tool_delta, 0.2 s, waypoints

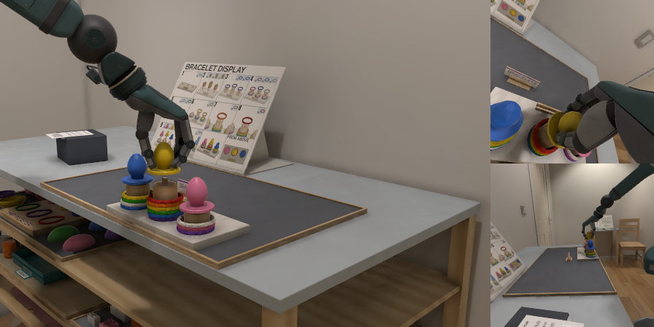R -141 208 915, 0 100 0, 93 0 36, 22, tips 15 25 124, 24 62 126, 6 61 125. Base. Camera 1135, 0 23 97, 100 0 0

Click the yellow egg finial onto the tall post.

R499500500500500500485t501513497i499492498m500494498 B500500500
